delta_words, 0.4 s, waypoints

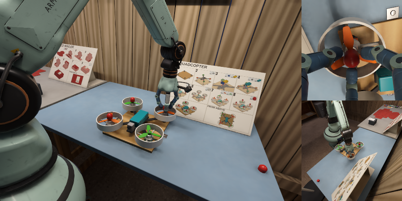R 91 313 571, 0 100 0, -91 1 -41, 30, tips 0 -23 146, 20 11 146, -20 11 147. Base. Camera 406, 3 45 90, 100 -7 0

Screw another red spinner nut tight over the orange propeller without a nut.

R right 0 ccw 1 close 9t500505500i496498500m504498500
